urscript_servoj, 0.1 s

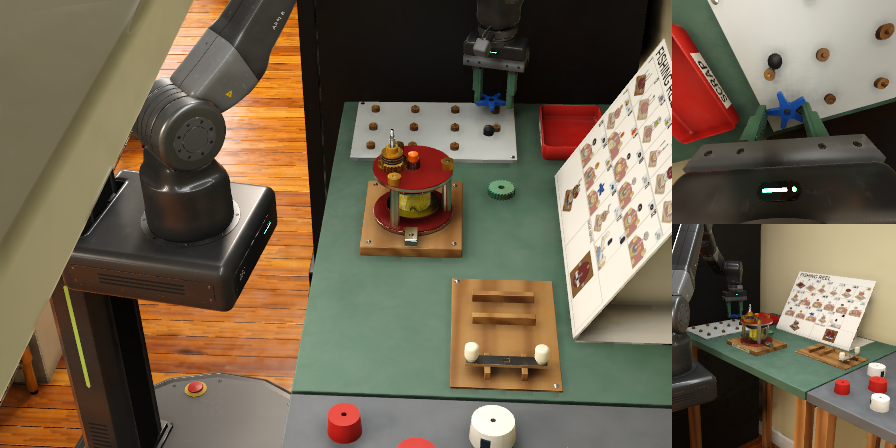R joints -50 53 65 0 62 -36, 503 421 38, 0 0 -100, -100 8 0, 48. Torso joints 464. Base. Camera 729 -1367 1041, -24 78 -58, 96 26 -4
servoj([-0.8650, 0.9190, 1.1410, 0.0037, 1.0835, -0.6259])
rq_move(144)
set_torso([0.464])
set_base([0.000, 0.000, 0.0000])

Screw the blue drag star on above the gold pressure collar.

servoj([-0.8357, 0.8147, 1.2735, 0.0027, 1.0574, -0.8451])
rq_move(165)
set_base([0.000, 0.000, 0.0003])
